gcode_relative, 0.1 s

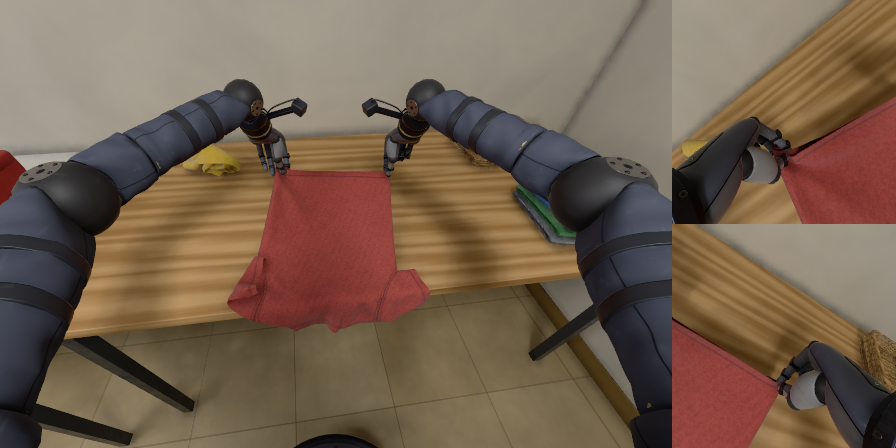R 726 -136 106, -17 10 -98, 99 0 -17, 0, tips 13 45 122, 17 53 124, 6 45 63, -10 43 56, -22 41 51. L 725 139 107, -16 -11 -98, -99 0 16, 0, tips 15 -52 119, 24 -57 125, 3 -58 125, -13 -52 122, -28 -54 110. Base. Head 0 45. Camera 126 0 508, 71 0 -70, 0 -100 0

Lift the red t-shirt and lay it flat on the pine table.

M100 (base) 23.7 0.0 0.0
